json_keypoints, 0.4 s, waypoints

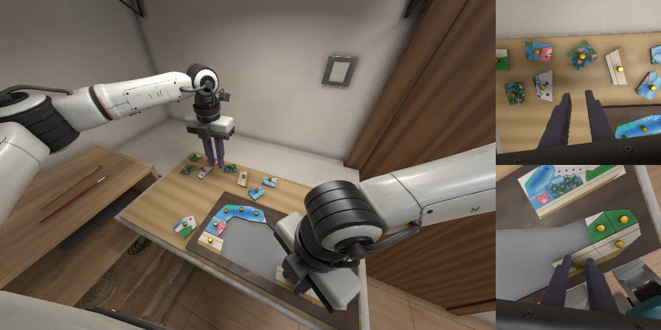R 272 -52 41, 0 1 -100, -71 -70 0, 24. L 535 226 95, 1 0 -100, -7 -100 0, 24. Base. Camera 151 20 463, 72 18 -67, 24 -97 0
{"right": {"points": [272.0, -52.3, 161.3, 287.8, -36.1, 41.4, 256.1, -67.2, 41.2]}, "left": {"points": [534.2, 225.6, 215.0, 533.4, 203.9, 94.9, 536.6, 247.5, 95.0]}, "base": [0.0, 0.0, 0.000]}

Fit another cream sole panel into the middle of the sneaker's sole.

{"right": {"points": [274.6, -53.7, 179.6, 290.4, -37.4, 59.7, 258.8, -68.7, 59.5]}, "left": {"points": [547.4, 171.5, 191.8, 554.6, 151.0, 71.8, 541.8, 192.7, 71.8]}}
